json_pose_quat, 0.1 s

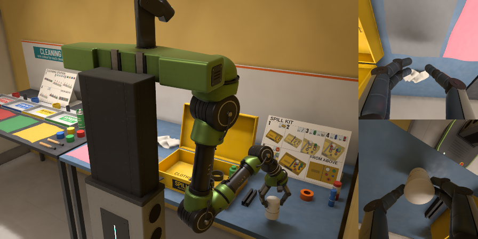R 356 -369 926, 0 -1 -100, -55 84 0, 47, tips 0 -32 145, 12 32 146, -12 33 147. L 480 444 1042, 18 0 -98, 0 100 0, 26, tips 0 22 146, 12 -21 147, -12 -21 147. Base. Camera -759 -637 1736, 78 51 -38, 54 -84 -1
{"right": {"position": [0.356, -0.369, 0.926], "rotation": [0.001, 0.287, -0.958, 0.003], "gripper": 0.047, "thumb": [0.000, -0.032, 0.145], "index": [0.012, 0.032, 0.146], "middle": [-0.012, 0.033, 0.147]}, "left": {"position": [0.480, 0.444, 1.042], "rotation": [0.089, -0.001, 0.996, 0.001], "gripper": 0.026, "thumb": [0.000, 0.022, 0.146], "index": [0.012, -0.021, 0.147], "middle": [-0.012, -0.021, 0.147]}, "base": [0.000, 0.000, 0.000]}

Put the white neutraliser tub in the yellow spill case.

{"right": {"position": [0.373, -0.330, 0.960], "rotation": [-0.002, 0.314, -0.949, 0.000], "gripper": 0.032, "thumb": [0.000, -0.011, 0.139], "index": [0.012, 0.014, 0.142], "middle": [-0.012, 0.014, 0.143]}, "left": {"gripper": 0.027}}
